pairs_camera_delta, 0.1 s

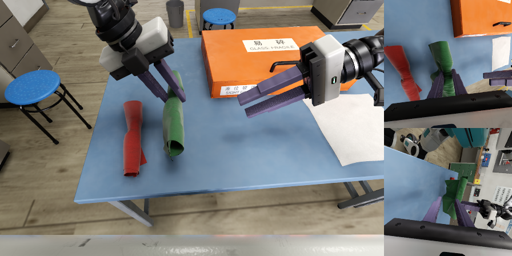R 122 -49 390, -85 37 38, -52 -45 -72, 43. L -41 -72 435, 42 49 76, 90 -31 -30, 25. Base. Head 0 55. Camera 454, 0 -57 -82

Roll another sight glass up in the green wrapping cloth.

R: position x=+5 y=+4 z=+1 rotation rx=+0.5 ry=+2.5 rz=-1.7 | L: position x=+2 y=+2 z=+1 rotation rx=-1.0 ry=-7.0 rz=+4.9 grip=-7 | base forward=+0 left=+0 turn_left=+0.0
